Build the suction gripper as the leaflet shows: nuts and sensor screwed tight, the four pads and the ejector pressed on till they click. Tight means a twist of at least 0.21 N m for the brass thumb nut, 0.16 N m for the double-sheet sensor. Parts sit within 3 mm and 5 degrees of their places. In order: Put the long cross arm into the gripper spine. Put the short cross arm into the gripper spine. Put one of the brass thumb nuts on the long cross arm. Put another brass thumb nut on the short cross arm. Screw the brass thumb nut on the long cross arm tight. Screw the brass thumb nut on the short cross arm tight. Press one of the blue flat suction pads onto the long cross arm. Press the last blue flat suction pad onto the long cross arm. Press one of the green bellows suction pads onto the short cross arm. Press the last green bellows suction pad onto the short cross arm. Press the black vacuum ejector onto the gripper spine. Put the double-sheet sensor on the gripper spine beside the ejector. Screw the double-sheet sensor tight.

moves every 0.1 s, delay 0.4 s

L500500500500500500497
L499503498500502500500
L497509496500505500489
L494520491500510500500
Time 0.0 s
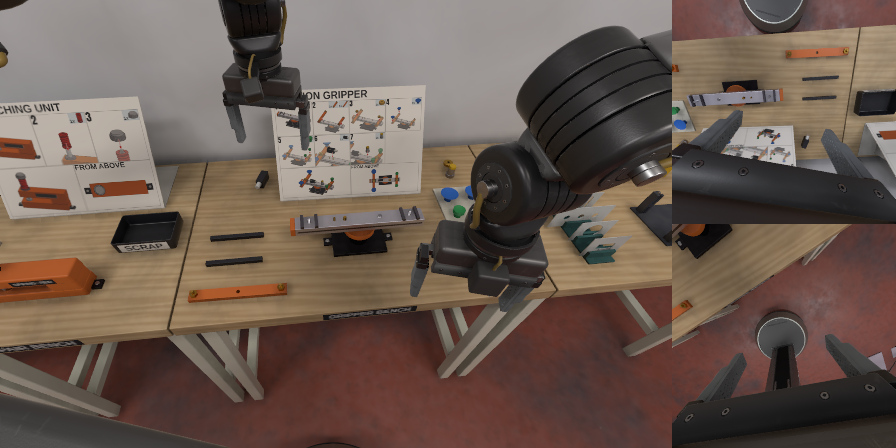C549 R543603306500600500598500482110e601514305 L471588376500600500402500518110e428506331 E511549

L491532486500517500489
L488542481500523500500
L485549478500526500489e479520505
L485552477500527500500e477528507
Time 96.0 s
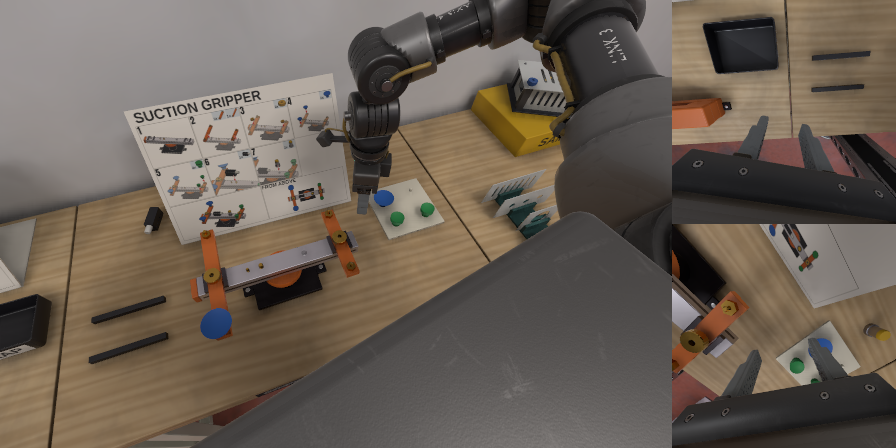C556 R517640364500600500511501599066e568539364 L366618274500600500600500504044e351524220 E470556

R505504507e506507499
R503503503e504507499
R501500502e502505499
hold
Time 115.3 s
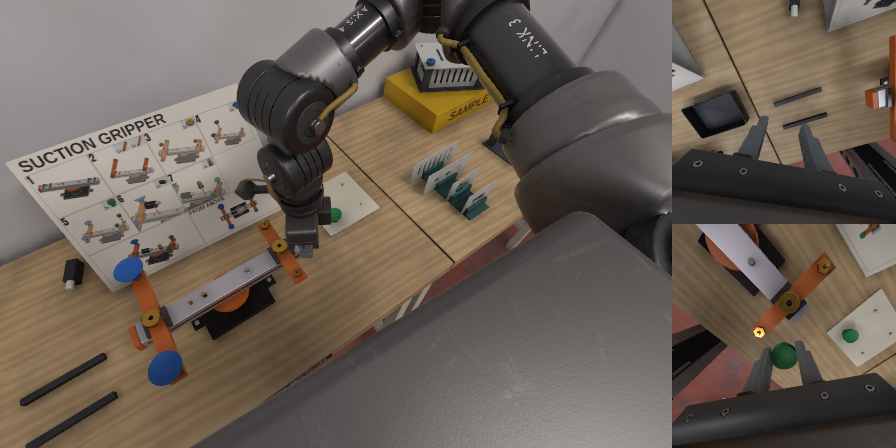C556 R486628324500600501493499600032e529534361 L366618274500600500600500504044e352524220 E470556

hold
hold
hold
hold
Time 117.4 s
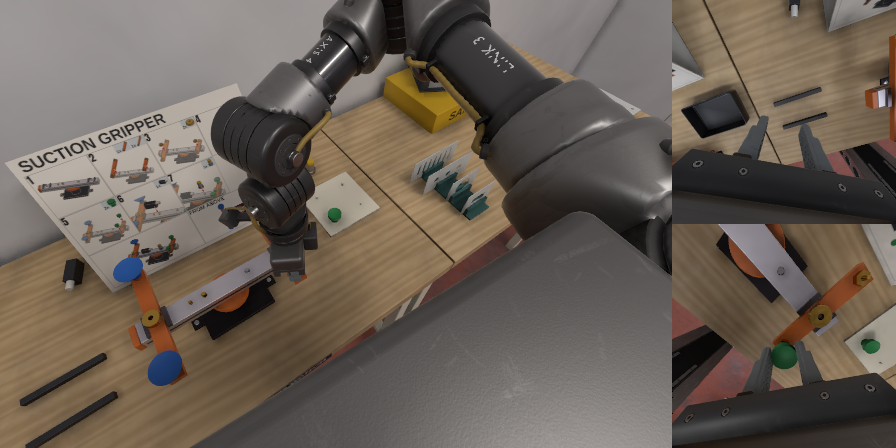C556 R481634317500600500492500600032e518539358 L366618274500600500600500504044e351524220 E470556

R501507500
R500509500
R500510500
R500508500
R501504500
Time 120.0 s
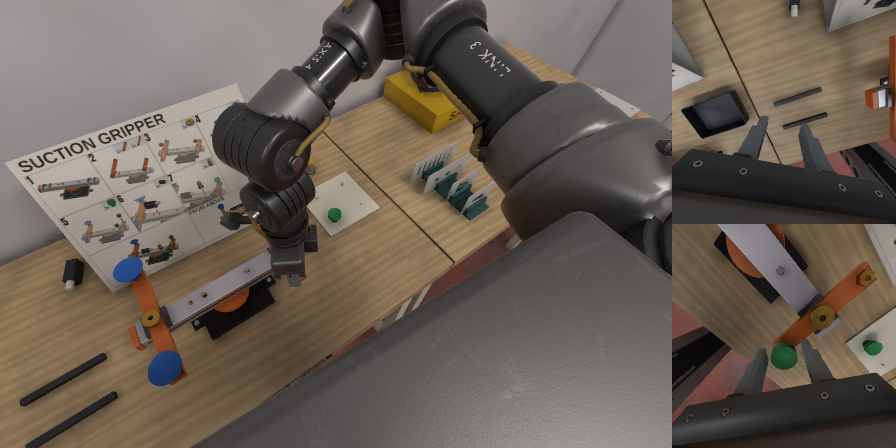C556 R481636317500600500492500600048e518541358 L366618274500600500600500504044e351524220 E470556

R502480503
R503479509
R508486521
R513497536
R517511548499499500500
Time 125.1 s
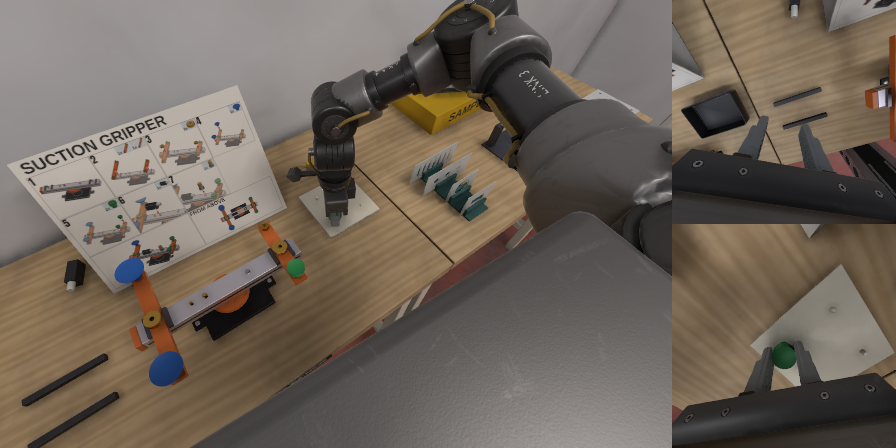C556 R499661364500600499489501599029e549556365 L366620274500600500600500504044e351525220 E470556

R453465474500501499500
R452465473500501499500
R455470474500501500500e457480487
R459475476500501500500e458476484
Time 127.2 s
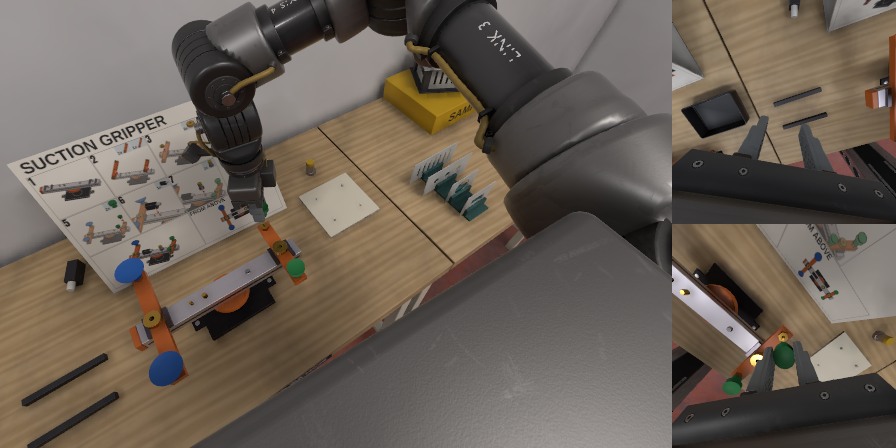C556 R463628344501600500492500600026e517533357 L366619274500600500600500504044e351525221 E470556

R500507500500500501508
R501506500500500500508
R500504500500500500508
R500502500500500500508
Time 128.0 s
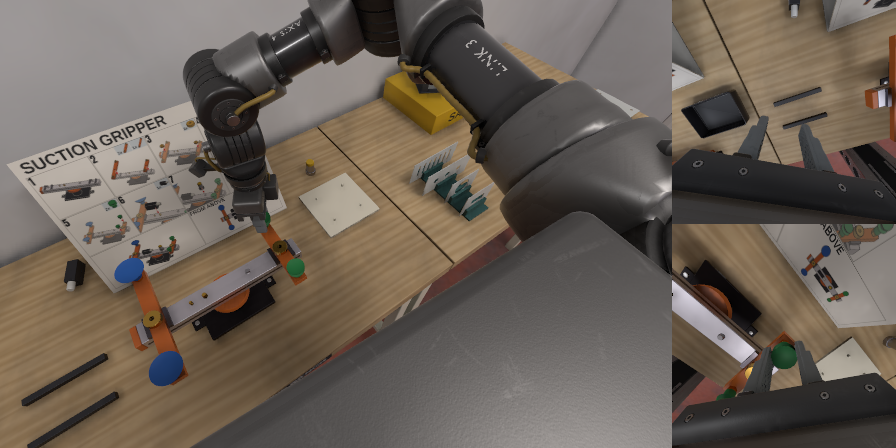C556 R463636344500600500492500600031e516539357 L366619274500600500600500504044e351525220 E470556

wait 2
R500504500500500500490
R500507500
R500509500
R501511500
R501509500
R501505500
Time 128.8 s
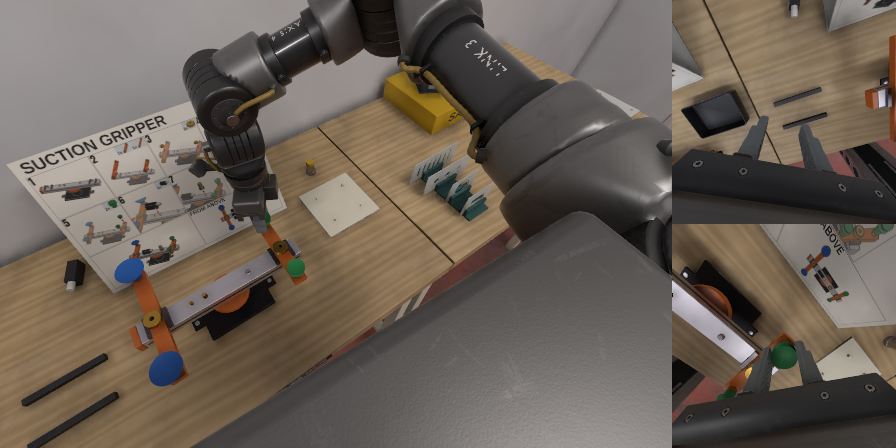C556 R463636344500600500492500600032e515540357 L366619274500600500600500504044e351525220 E470556

R500501500
R500498500
R500497500
hold
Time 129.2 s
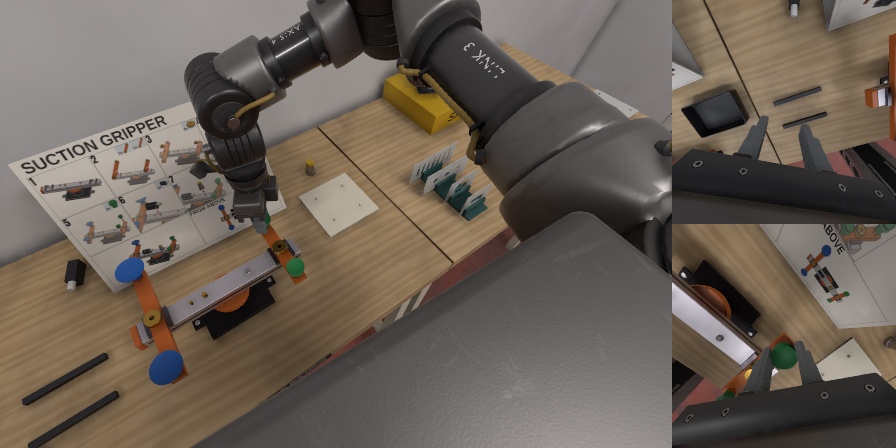C556 R462637345500600501492499600031e515540358 L366619274500600500600500504044e351525221 E470556

hold
R500500500500500500500
hold
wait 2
R500500500500500500517
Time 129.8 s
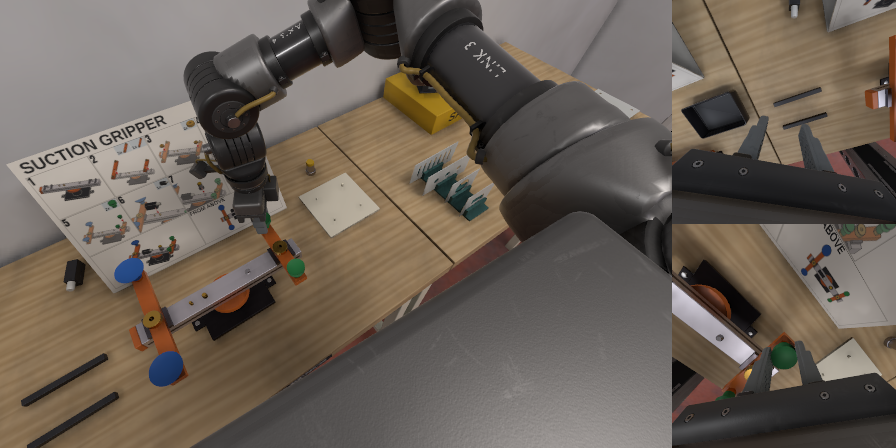C556 R463637344500600500492500600031e516540357 L366619274500600500600500504044e351525220 E470556

hold
hold
hold
R501497499 L500501502
R501489500 L499504507500499500500
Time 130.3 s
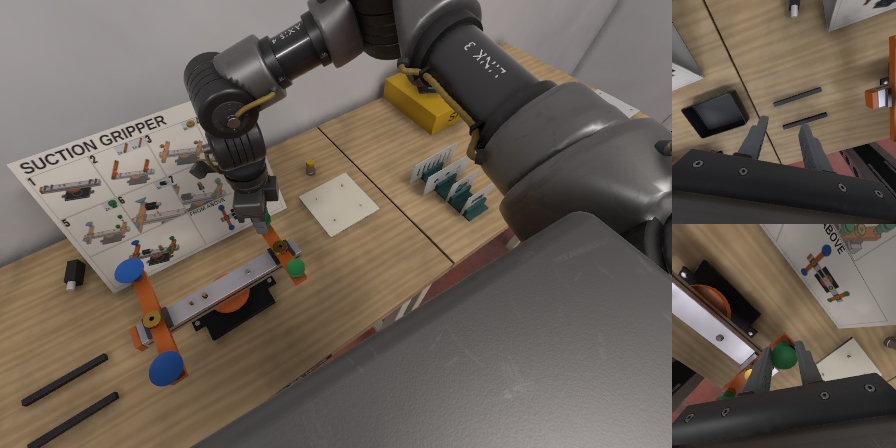C556 R463637344500600500492500600032e515540357 L366619274500600500600500504044e351525220 E470556

R502481501500498500500 L496508516500498500506
R507477503500494500500 L493514528500496500500
R515479506499487500500 L491521538500494500512
R527485511499476500500 L490525547500493500500e508522541
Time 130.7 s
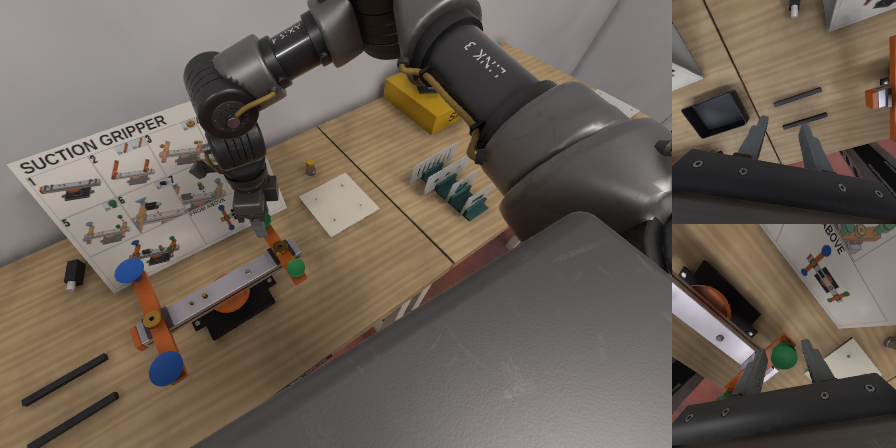C556 R463636344500600500492500600048e516540357 L366620274500600500600500504044e351525221 E470556

R539490516500466500500 L489527552501493500506e512528546
R547491519500459500500 L489528553501493501500
R551490519500455499500e548483506 L488528552501493501506
R551489519500454499500e549483503 L488527551501493501500
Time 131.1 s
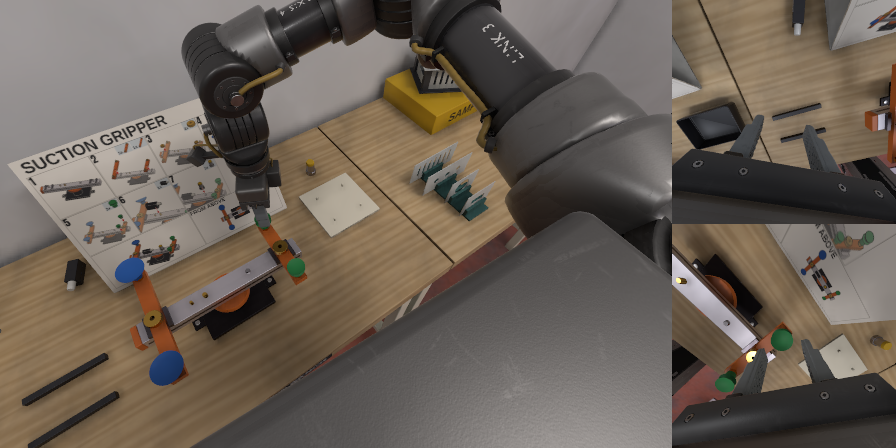C556 R466627345500600500482500598048e521533359 L363626285500600500599500510056e353529232 E470556

R551489519500454500500e552487501 L489527548501493500503
R551490519500455500500e551489498 L490524541501494500500
R551490519500454499500e550490495 L493520530500496501500
R551490519500453499500e550493493 L496514516
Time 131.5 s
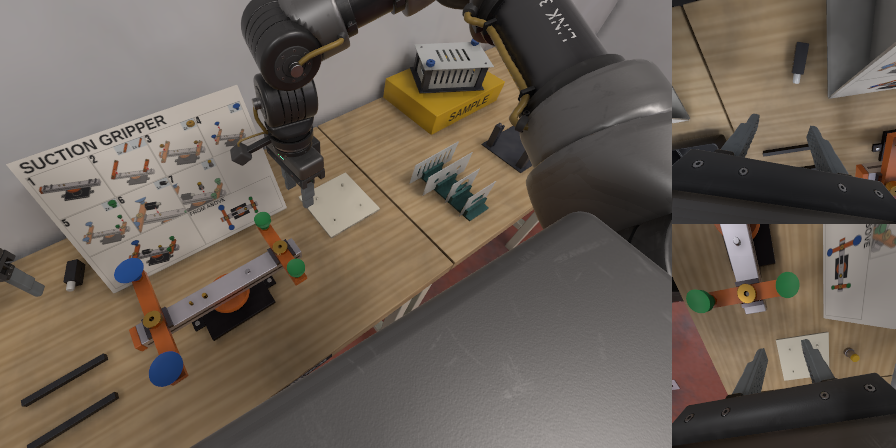C556 R485623352500600500431500572048e539527362 L358638307500600500598500521068e360540252 E470556

R550490518500455500500e548494490 L498510506501499501500
R545490517501459500500 L499506501
R537491514501466499500 L500503500e500507500
R525495509500476499500 L499501500
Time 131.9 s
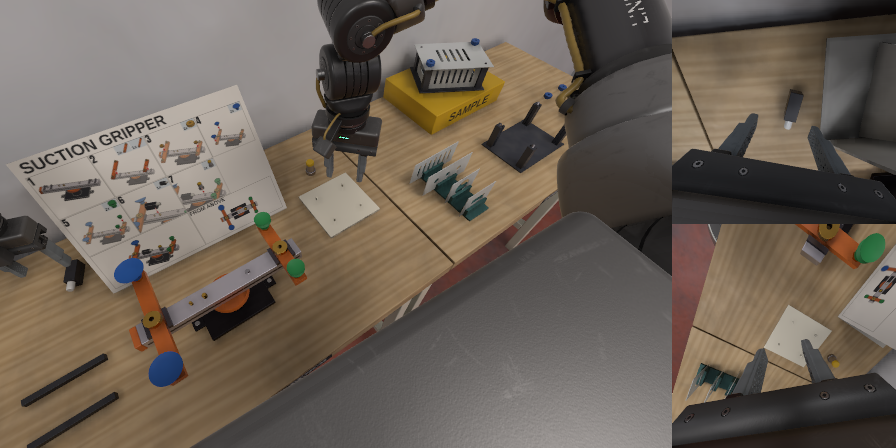C556 R507618361500600500401500512048e562521361 L354648324501600499596499529071e374552271 E470556

R514498506500486500500 L499502500
R506499503
R501499501500499499500 L500500500
hold
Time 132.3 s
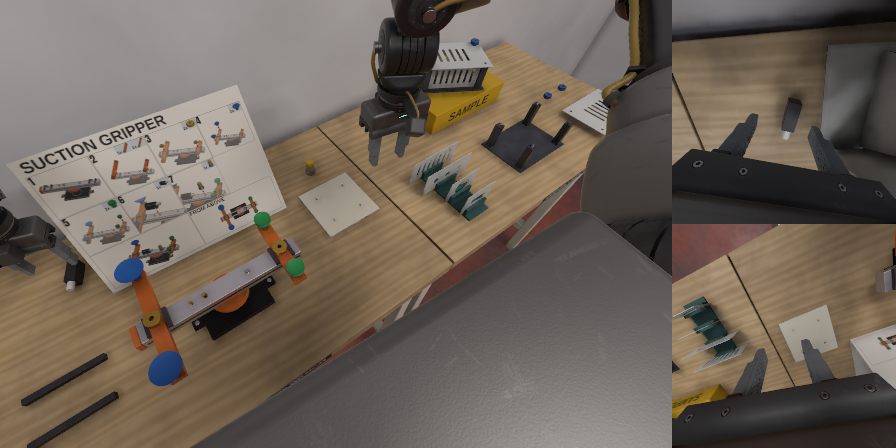C556 R526614369500600500412500453048e581520357 L354651327500600500595500530071e376556274 E470556

hold
hold
hold
L499506500
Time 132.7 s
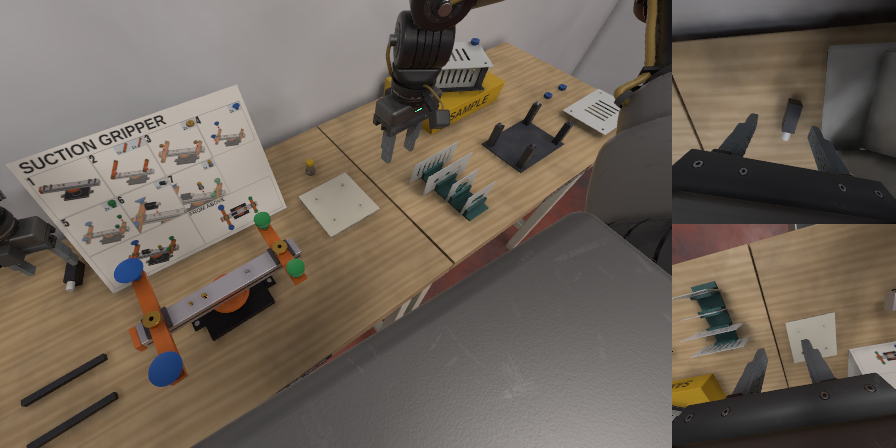C556 R530614370500600500418500442048e584520355 L353652326500600500595500530071e376557273 E470556

L498513499
L498521499
L498524500
L499522500
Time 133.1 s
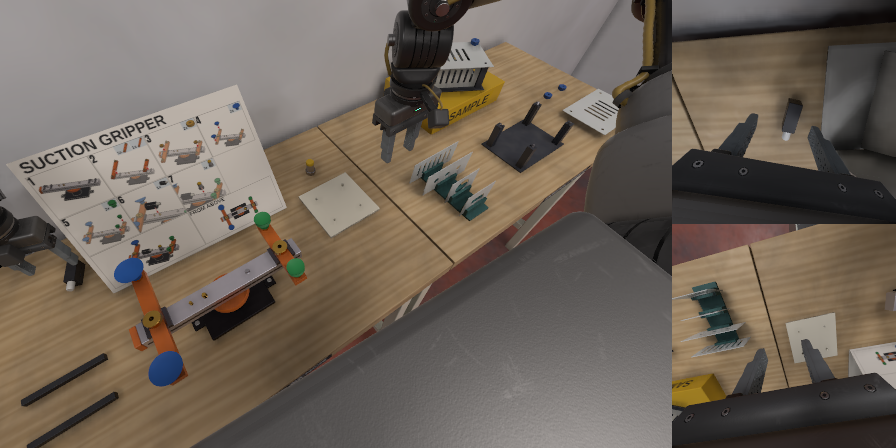C556 R530614370500600500418500442048e584520356 L353652326500600500595500530071e376557274 E470556

L500516500
L500509500
hold
hold
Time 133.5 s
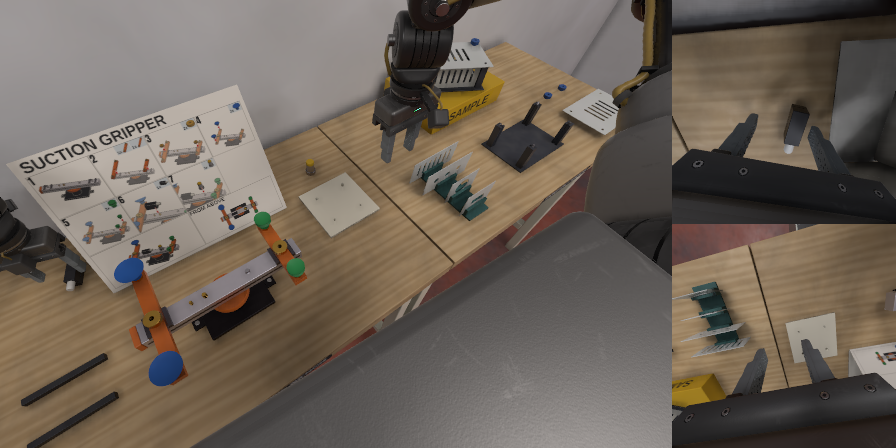C556 R530614370500600500418500442048e584520356 L353661326500600500595500530071e380564275 E470556

L500500500500501500460
L500500500500501500460
L500500500500500500460
hold
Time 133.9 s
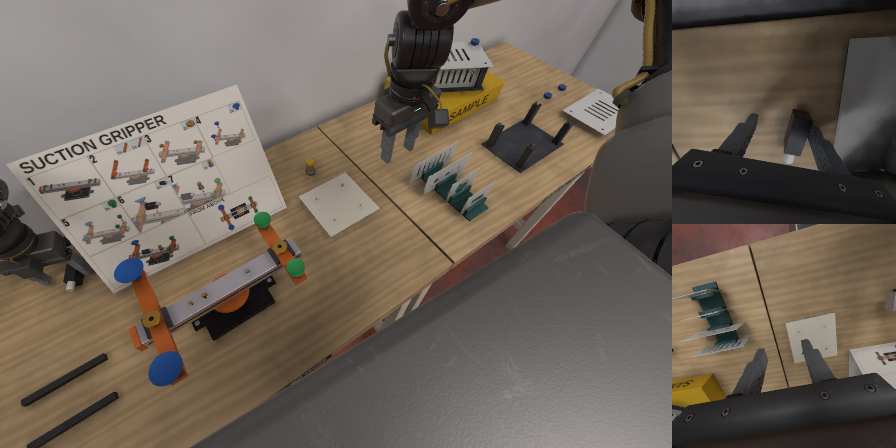C556 R530614370500600500418500442048e584520356 L353664326500600500595500530071e382568277 E470556

L500499499500500500460
L500500499500500500460
L500500500
hold
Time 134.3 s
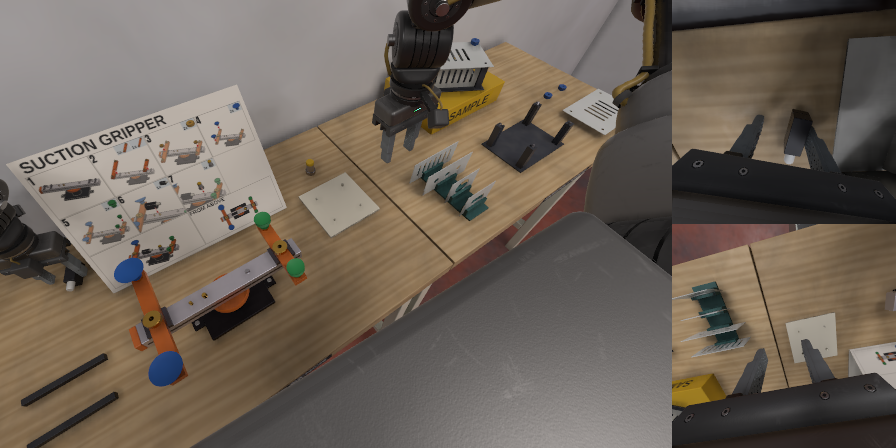C556 R530614370500600500418500442048e584520356 L353664326500600500596500530055e382568277 E470556

hold
hold
hold
hold
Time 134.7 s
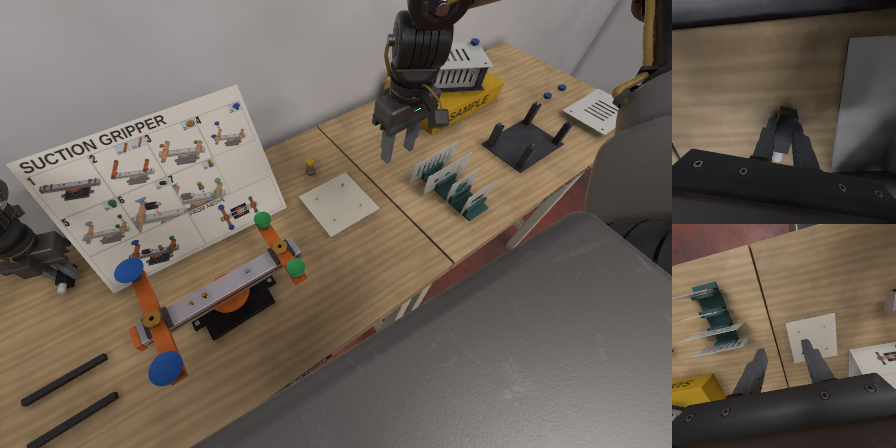C556 R530614370500600500418500442048e584520356 L353664326500600500595500530022e382568277 E470556

L500493500
L500483500
L501467499500499500500
L505454497500497500500
L513446496500492500500
L521446494499486499500
L533454491499479499500
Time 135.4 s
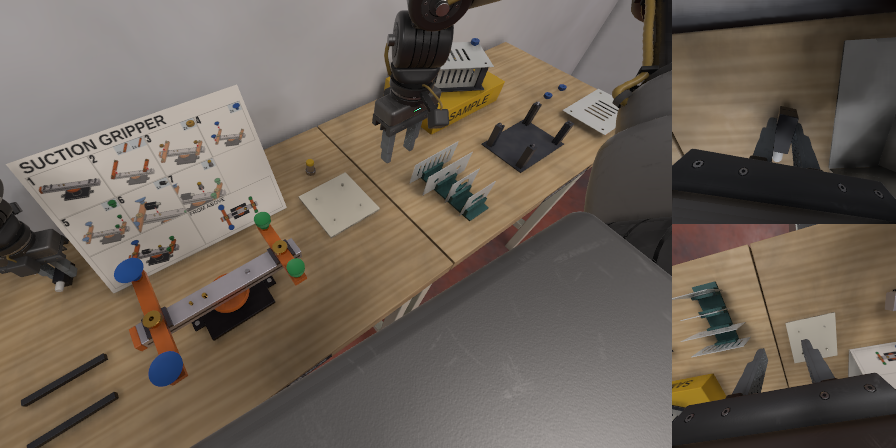C556 R530614370500600500418500442048e584520356 L353661326500600500596500530022e380565276 E470556

L544468488499472499500e488473484
L554481487500465500500e493477489
L560491485499462499500e499483496
L563495483499460499500e503490502
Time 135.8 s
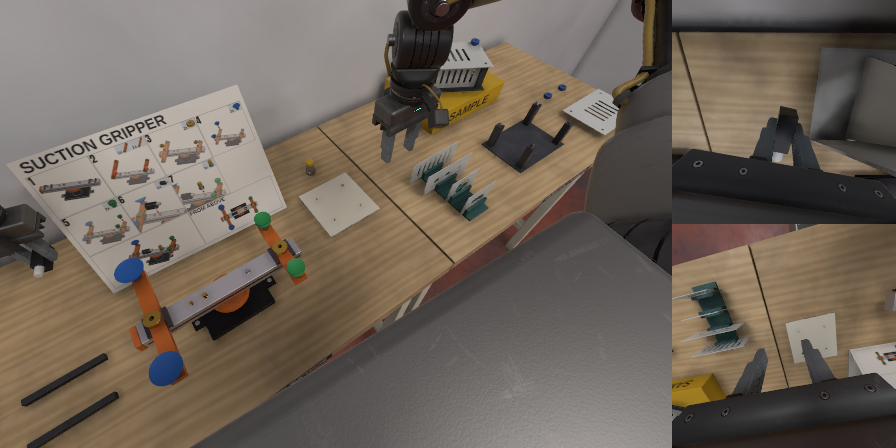C556 R530614370500600500418500442048e584520356 L358639325500600501591500541022e371548269 E470556

L564495483499459499500e508488507
L563495484499459499500e513490513
L563496484499459499500e517490517
L564500483499459499500e519497520
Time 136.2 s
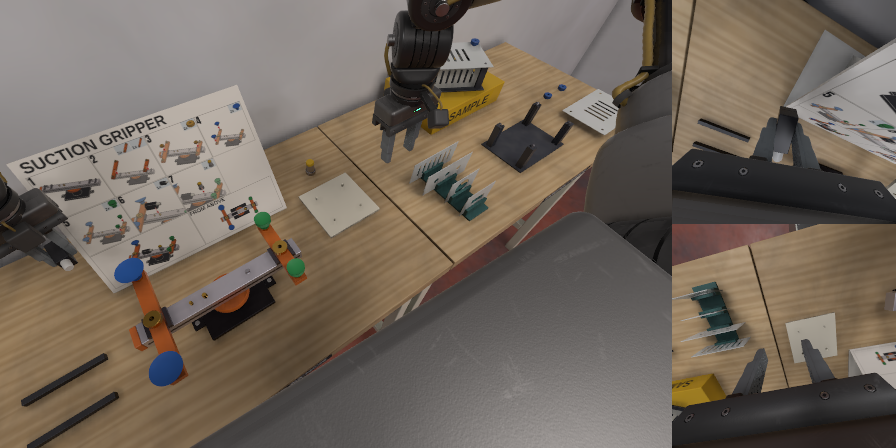C556 R530614370500600500418500442048e584520356 L379630320499600501562500579022e368538264 E470556

L563504483500460499500e525500524
L557510485499464499500e527503525
L548513487499469499500e528508524
L534512491499478499500
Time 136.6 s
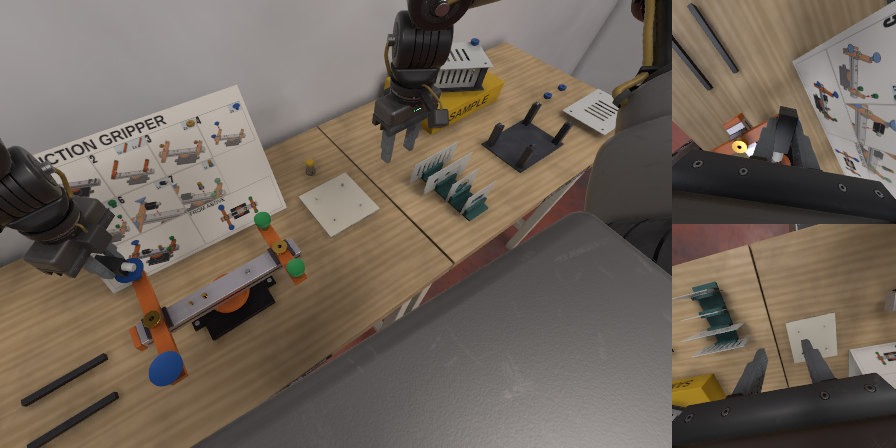C556 R530614370500600500418500442048e584519356 L403628314499600500513500599022e373534269 E470556

L519507495500488500500
L509504497500494500500
L504502498500497500500
hold
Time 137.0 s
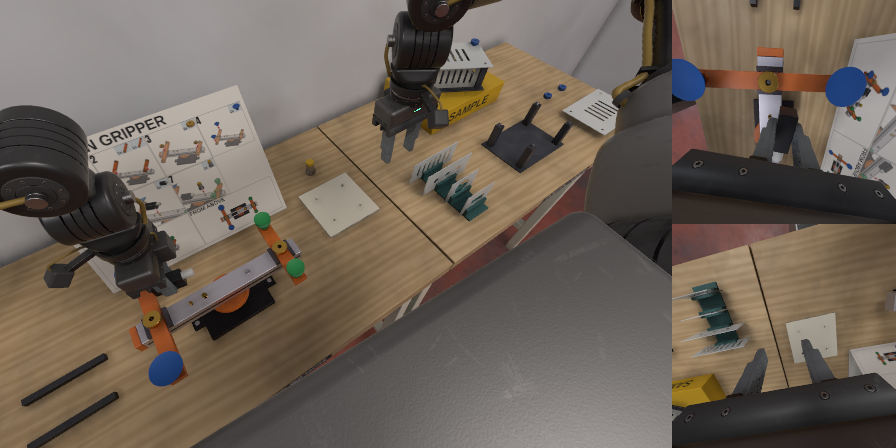C556 R530614370500600500418500442048e584520356 L430631307500600500454500589022e384535279 E470556

hold
hold
hold
hold
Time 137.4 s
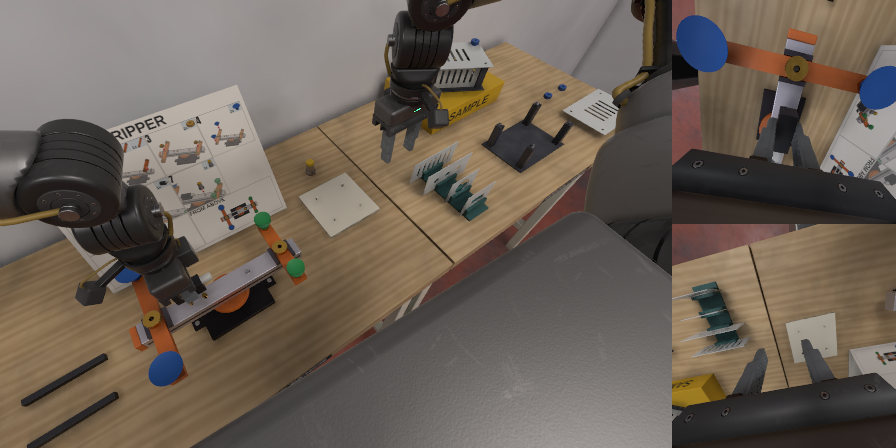C556 R530614370500600500418500442048e584520356 L436633305500600500443500582022e387538282 E470556

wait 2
L500506500
L500512500
L500513500
L500511500
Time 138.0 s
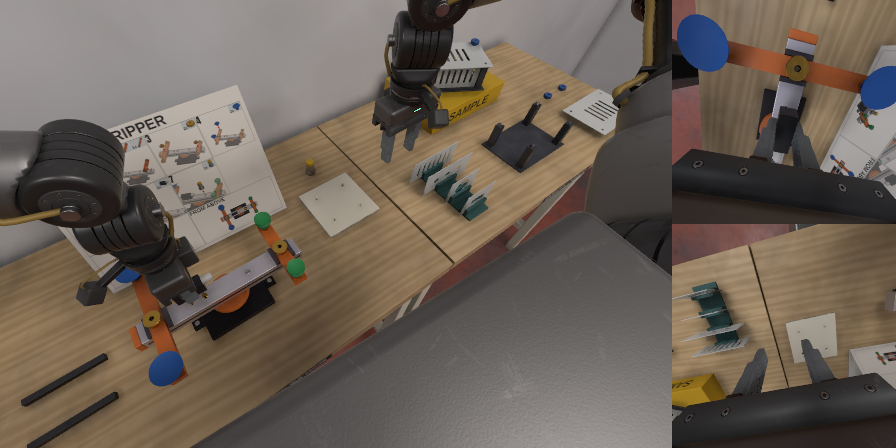C556 R530614370500600500418500442048e584520356 L436633305500600500443500582022e387538282 E470556

L500509500
L500508499
L500507499
L500506500
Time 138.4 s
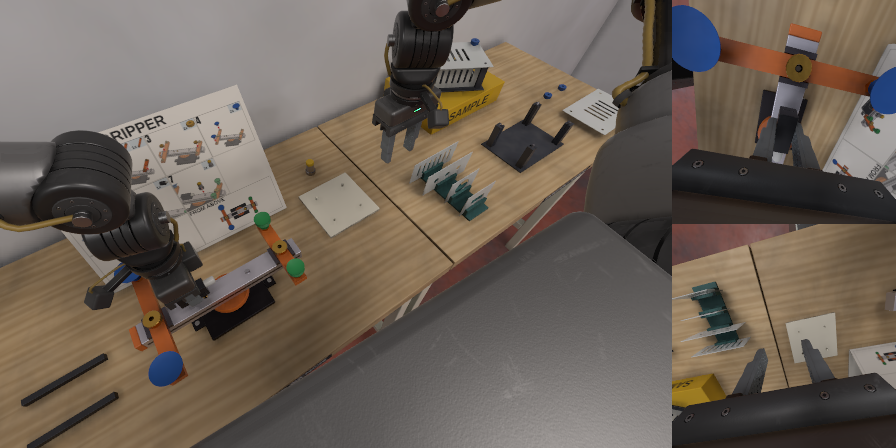C556 R530614370500600500418500442048e584520356 L436638305500600499443500582022e387541282 E470556

L500504500
hold
hold
L500503500
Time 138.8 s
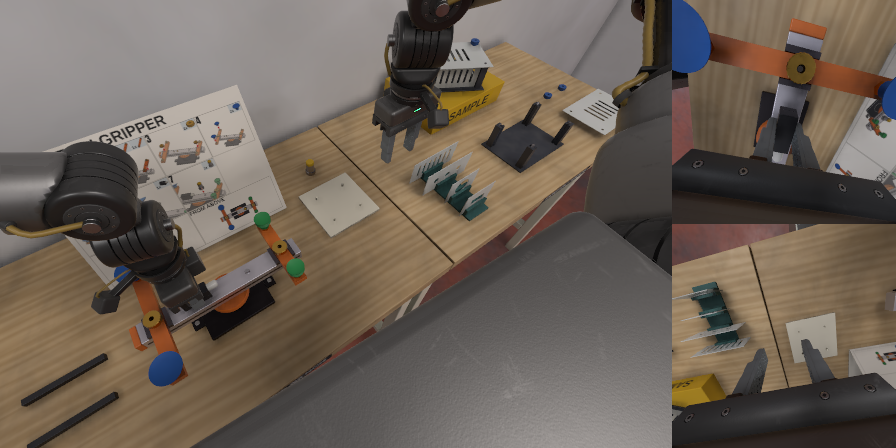C556 R530614370500600500418500442048e584520356 L436641305500600500443500582022e387544283 E470556

L500506500
L500509500
L500511500
L500509500
L500505500
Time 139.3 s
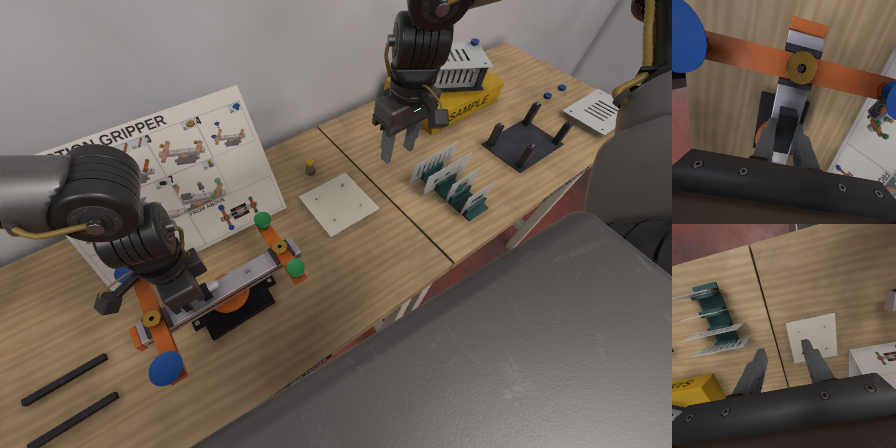C556 R530614370500600500418500442048e584520356 L436642306500600500443500582022e388545283 E470556

L500501500
L500498500
L500497500
hold
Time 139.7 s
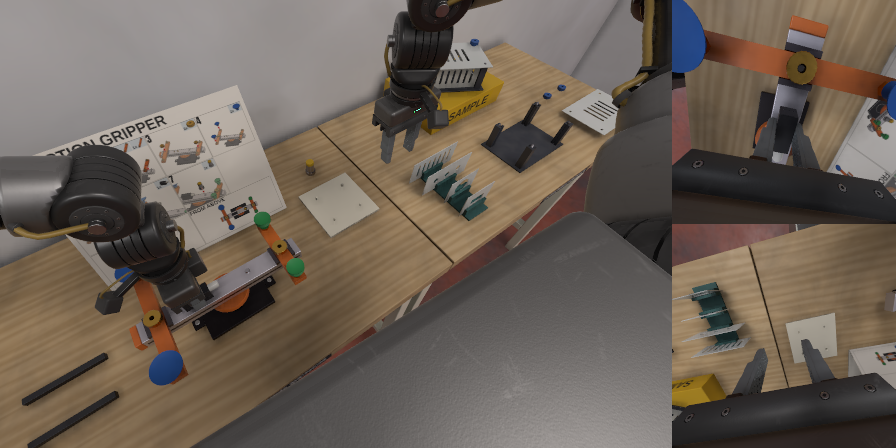C556 R530614370500600500418500442048e583520356 L436642306499600500443500582022e388545284 E470556

hold
hold
L500500500
hold
hold
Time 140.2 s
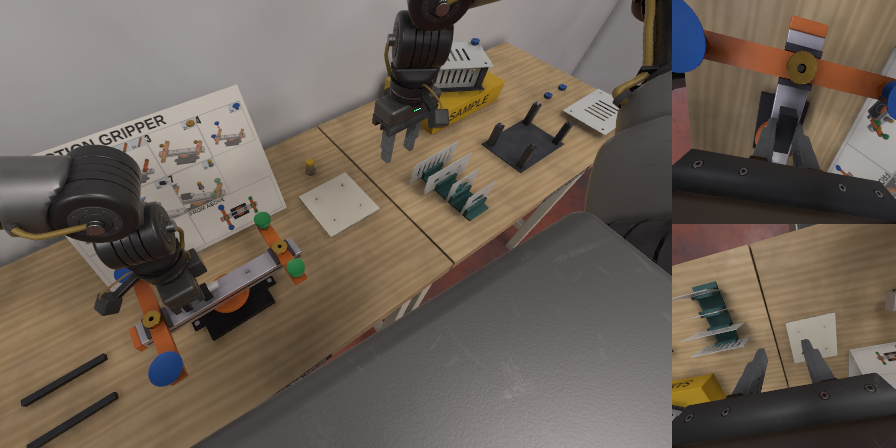C556 R530614370500600500418500442048e584520356 L436642305500600500443500582022e388545283 E470556

hold
L500500500500500500518
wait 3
L500499499
L500493499
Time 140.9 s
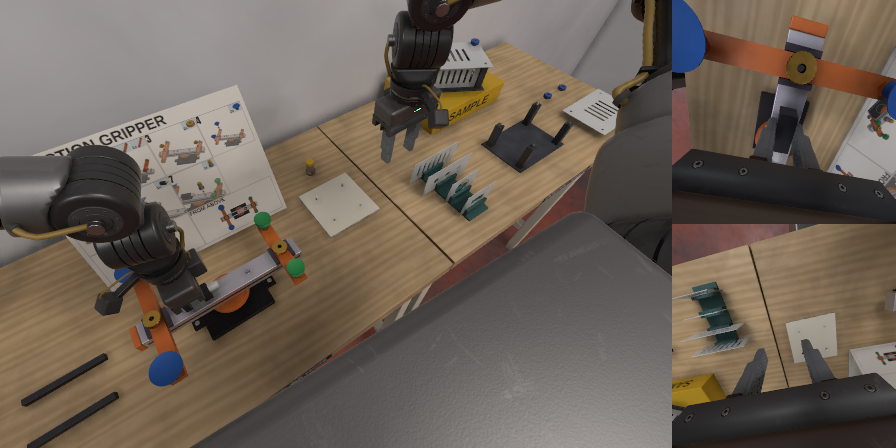C556 R530614370500600500418500442048e584520356 L436642305499600500443500582022e388545283 E470556

L499486499
L496479498
L492474496
L480476491
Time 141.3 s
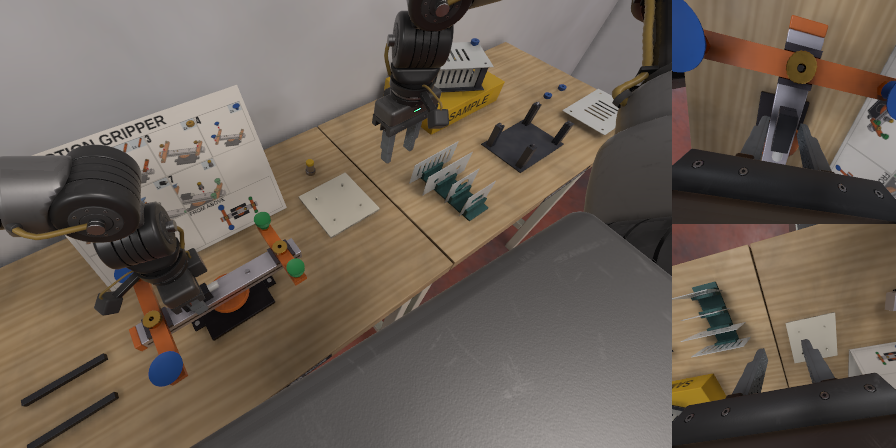C556 R530614370500600500418500442048e584520356 L436642306499600500443500582040e388545283 E470556

L466482485
L455486480500500499500e464487464
L448487477e462487457
L446487475e463487452
